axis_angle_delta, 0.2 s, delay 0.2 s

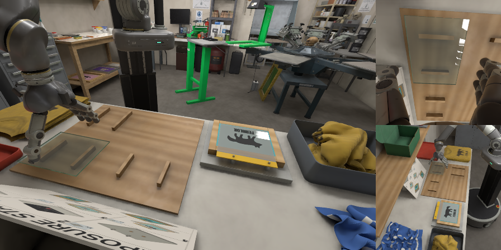R 511 -325 94, 0 1 -100, -80 60 0, 152, tips 0 -104 168, 30 101 171, 0 102 170, -30 102 171. Base. Camera 1049 -157 435, -75 36 -56, 40 91 4

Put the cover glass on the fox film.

position: -0.2 -1.9 -0.1; rotation: -0.90 -0.32 -0.29 0.3; thumb: 0.0 0.0 0.0; index: 0.0 0.0 0.0; middle: 0.0 0.0 0.0; ring: 0.0 0.1 0.0
base: 0.0 0.0 0.0
